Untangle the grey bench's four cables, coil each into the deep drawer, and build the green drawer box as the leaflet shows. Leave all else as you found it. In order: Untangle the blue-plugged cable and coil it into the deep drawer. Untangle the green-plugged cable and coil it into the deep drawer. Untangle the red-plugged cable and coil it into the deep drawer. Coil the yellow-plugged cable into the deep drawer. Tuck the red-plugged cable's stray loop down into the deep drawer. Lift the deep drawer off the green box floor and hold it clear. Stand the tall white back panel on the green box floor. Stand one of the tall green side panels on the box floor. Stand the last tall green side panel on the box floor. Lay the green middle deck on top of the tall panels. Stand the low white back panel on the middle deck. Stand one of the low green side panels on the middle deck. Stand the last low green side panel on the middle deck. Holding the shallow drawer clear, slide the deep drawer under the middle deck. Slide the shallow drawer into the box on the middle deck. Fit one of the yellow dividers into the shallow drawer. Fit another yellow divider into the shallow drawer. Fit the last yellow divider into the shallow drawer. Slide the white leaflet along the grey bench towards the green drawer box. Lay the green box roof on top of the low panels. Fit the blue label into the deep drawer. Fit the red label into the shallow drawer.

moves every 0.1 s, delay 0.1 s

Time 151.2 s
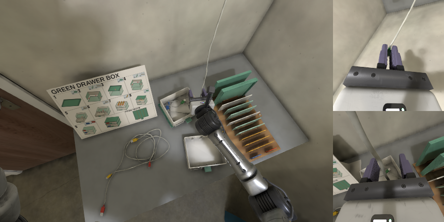C566 R535652342489532594599500511050e585644230 L535508345539585536408532524010e454508293 E517566

R500500499500500500460
R500500500500500500460
R500500500500500500460
hold
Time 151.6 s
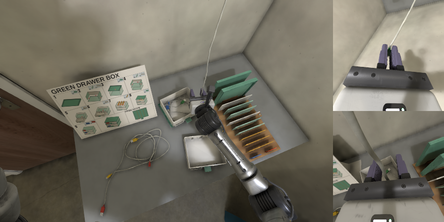C566 R535652341489532594599500511032e585644230 L535508345539585536408532524010e454508293 E517566

hold
hold
hold
hold
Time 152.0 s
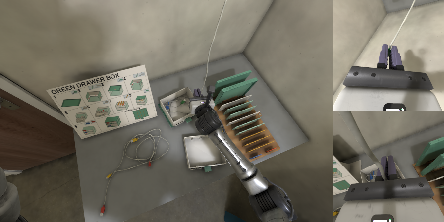C566 R535652341489532594599500511002e585644230 L535508345539585536408532524010e454508293 E517566

hold
hold
R502508509 L501507506498497500500
R504516518 L503515513496495500500
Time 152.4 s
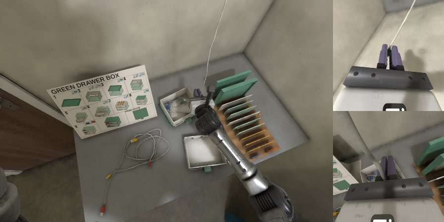C566 R535652341489532594599500511002e585644230 L535508345539585536408532524010e454508293 E517566

R505522521 L506523515495494500500
R506527519 L506527512495493500500
R504529513 L504529507496493500500
R500526510 L499526504496493500500e493507507
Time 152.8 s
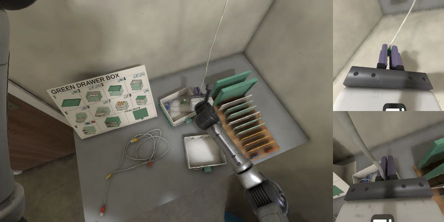C566 R537661350489532594599500511002e580643234 L537517350536587533407534513010e458513296 E517566

R490520516 L490520510495493500500e492506506
R483514525 L482514519495493500500e494507507
R481512526 L480512520495494500500
R484513521 L483513514495494500500
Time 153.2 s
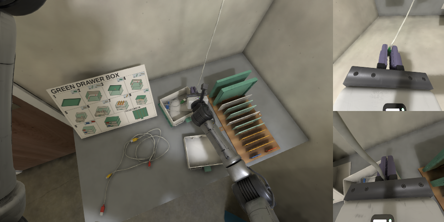C566 R533671357489532594599501511002e570644240 L533526355533589531406534501010e455516299 E517566

R488515515 L487514508495493500500
R490514512500500500523 L490513506496493500500
R493509506 L494508504
L498503501499499500500
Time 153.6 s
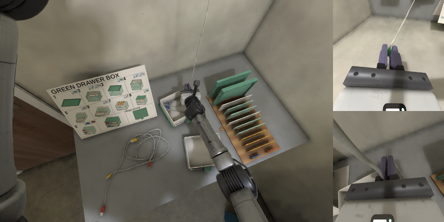C566 R527677365489532594599501511002e557642246 L527532360530591527407534489010e452519302 E517566

hold
hold
hold
R501499498500500500540
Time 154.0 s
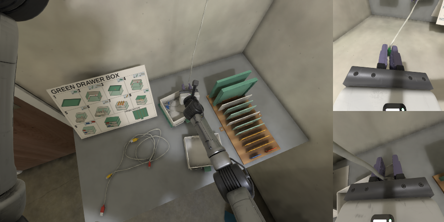C566 R527677365489532594599501511025e556641247 L526533360530592527407534488010e451520302 E517566

R503497487500500500540
R505493476500500500540
R506484471500500500540e529512475
R505472475500500500533e530507479
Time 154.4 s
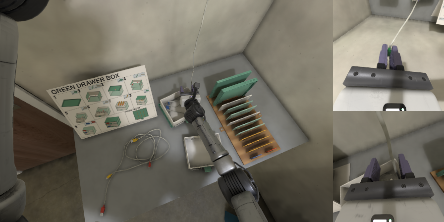C566 R528676360489532594599501511052e562644242 L526533360530592527407534488010e451520302 E517566

R502461485
R500455496
R499453508
R499456515501499500485
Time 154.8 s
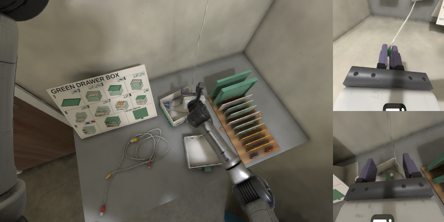C566 R529660352489532594599501511065e573644237 L526533360530592527407534488010e451519302 E517566

R498467518
R498479518500500500500
R498489512 L500500500
hold
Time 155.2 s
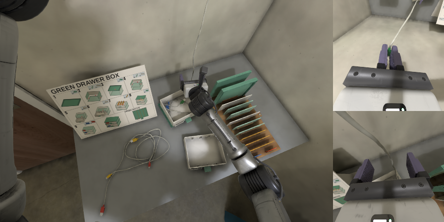C566 R528646360489532594599500512077e576637246 L526533360530592527407534488010e451519302 E517566

hold
R500500500500500500460
R500500501500500500460
R500500500500500500460
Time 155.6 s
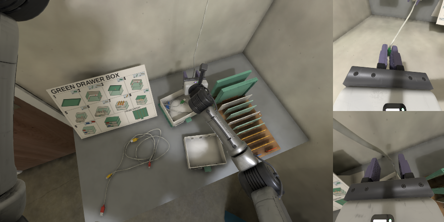C566 R528645361489532594599500512042e576636247 L526533360530592527407534488010e451519302 E517566

R500500500500500500467
R500500500
hold
hold
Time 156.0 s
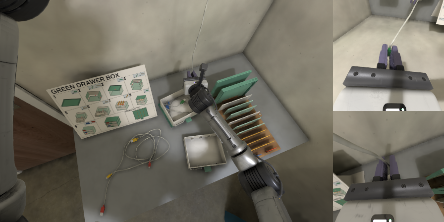C566 R528645361489532594599500512006e576636247 L526533360530592527407534488010e451519302 E517566

hold
hold
hold
R497511502 L497511502498497501500
R495523504 L494522505496493501500
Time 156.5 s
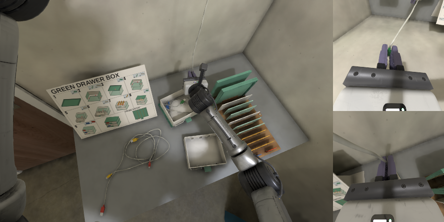C566 R528645361489532594599500512003e576636247 L526533360530592527407534487010e451519302 E517566

R495529505e482508497 L494529508495492501500e495509506
R497529505e481508497 L496529507496492501500
R493527500 L492527502496492501500
R486524493 L484524495496492501500
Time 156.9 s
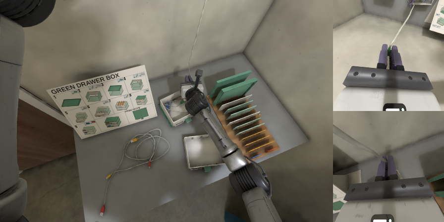C566 R526658363489532594599500512003e569639247 L524546363525594524409531474010e450523305 E517566

R476518485 L475518487495492501500
R472514481 L470513482495492501500
R473513481 L471512482495492501500e465497499
R476515483 L475515484495492501500e471498498
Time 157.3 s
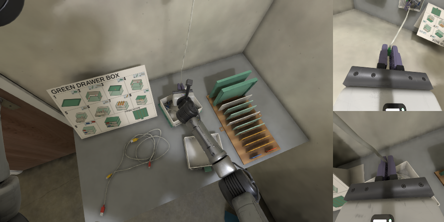C566 R516665356489532594599500512003e561644242 L513553357521596521412528461010e436525307 E517566

R479518485 L478518486495492501500
R480521486 L479521487495492501500
R483521489 L482521490495492501500
R488517492500500500522 L487517494496493501500
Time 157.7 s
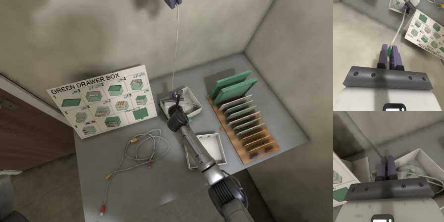C566 R506674350489532594599500512003e552649236 L503562351517597516418523448010e424525306 E517566

R494510496 L494509497498496501500
hold
L500500500
hold
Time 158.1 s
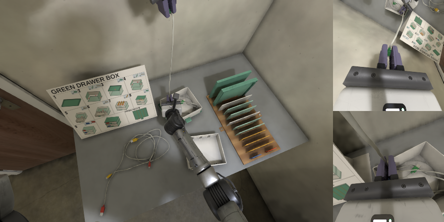C566 R504677348489532594599501512010e548650234 L501565350516598514420521443010e421527306 E517566

hold
hold
hold
R500498501501500500540
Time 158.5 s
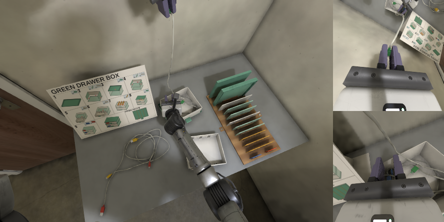C566 R504677348489532594599501512025e548650234 L501565350516598514420521443010e421527306 E517566

R500485503501500500540
R499469507500500500540
R499456507500500500540e511493511
R499451506500500500517
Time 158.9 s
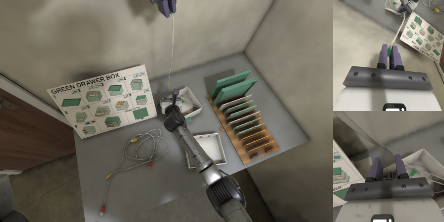C566 R504668350489532594599500512037e551649236 L501565350516598515420521443010e421527306 E517566

R498460510
R499471516
R498484512
hold
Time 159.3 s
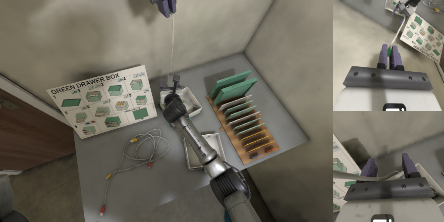C566 R503653355489532594599500512058e554644243 L501565350516598515420521443010e421527306 E517566

hold
R501500500500500500460
R500500501500500500460
R500500500500500500460
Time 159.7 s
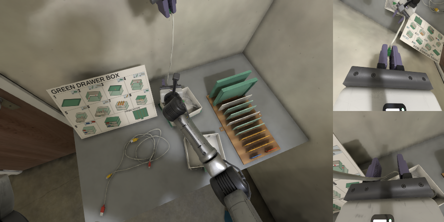C566 R503652355489532594599500512037e554644244 L501565350516598514420521443010e421527306 E517566

hold
hold
hold
hold
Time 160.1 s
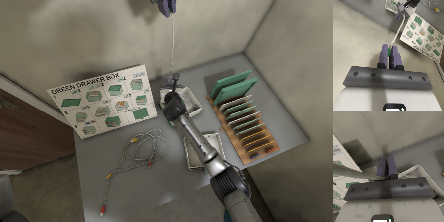C566 R503652355489532594599500512003e554644244 L501565350516598514420521443010e421527306 E517566

hold
hold
hold
R499502500 L499502499499499500500
R496513497 L495513497498496501500
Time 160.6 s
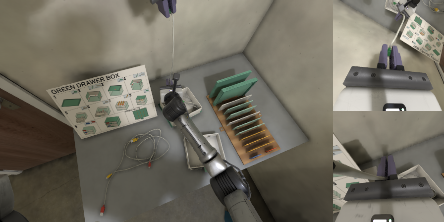C566 R503652355489532594599500512003e554644244 L501565350516598514420521443010e421527306 E517566

R492525494 L490524495497493502500e492505501
R490532494 L489531496496491502500e492507501
R493531496 L492531496496491502500e494508502
R504526488 L502526487496491502500
